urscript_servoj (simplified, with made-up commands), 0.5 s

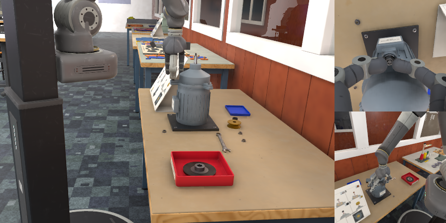R joints -11 22 -5 126 -6 38 -57, 483 49 207, 0 0 -100, 62 78 0, 7, tips 0 -17 158, 30 111 168, 0 13 161, -30 110 168. Torso joints 763. Base. Camera -317 -1035 488, 55 77 -31, 82 -57 4
servoj([-0.1907, 0.3769, -0.0829, 2.1959, -0.1104, 0.6569, -1.0014])
rq_move(244)
set_thumb([0.000, -0.017, 0.158])
set_index([0.030, 0.111, 0.168])
set_middle([0.000, 0.013, 0.161])
set_ring([-0.030, 0.110, 0.168])
set_torso([0.763])
set_base([0.000, 0.000, 0.0000])

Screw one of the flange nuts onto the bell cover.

servoj([-0.0779, 0.3752, 0.0421, 2.1977, -0.1933, 0.6558, -1.4186])
rq_move(255)
set_thumb([0.000, -0.012, 0.156])
set_index([0.030, 0.113, 0.166])
set_middle([0.000, 0.006, 0.157])
set_ring([-0.030, 0.112, 0.166])
set_base([0.000, 0.000, -0.0001])
